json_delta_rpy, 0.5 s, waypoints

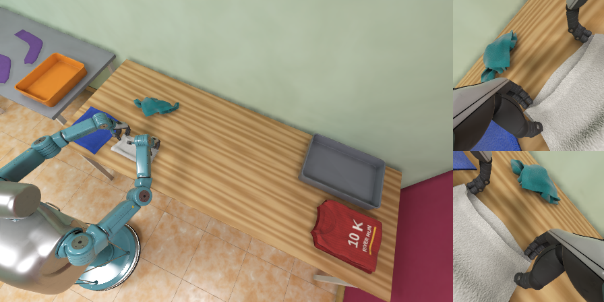R 667 -137 30, -27 -2 -96, 96 10 -27, 42, tips 15 18 124, 21 75 125, 4 76 125. L 673 77 30, -27 4 -96, -95 14 27, 42, tips 15 -18 125, 21 -75 125, 4 -76 125. Base. Camera 251 -697 1296, 43 11 -90, 40 -91 8

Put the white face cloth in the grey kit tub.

{"right": {"position": {"x": 3.9, "y": 0.2, "z": 27.0}, "rotation": {"roll": 1.0, "pitch": -12.3, "yaw": -0.1}, "grip": 0.43, "thumb": {"thumb_x": -0.1, "thumb_y": -0.7, "thumb_z": -0.1}, "index": {"index_x": -0.1, "index_y": 0.8, "index_z": 0.6}, "middle": {"middle_x": 0.3, "middle_y": 0.1, "middle_z": 0.3}}, "left": {"position": {"x": 4.7, "y": 0.3, "z": 27.2}, "rotation": {"roll": -1.9, "pitch": -12.4, "yaw": 0.2}, "thumb": {"thumb_x": 0.3, "thumb_y": -0.6, "thumb_z": -0.1}, "index": {"index_x": 0.0, "index_y": -0.5, "index_z": 0.2}, "middle": {"middle_x": 0.0, "middle_y": -0.2, "middle_z": 0.3}}, "base": {"forward": 0.1, "left": -0.2, "turn_left": 0.0}}
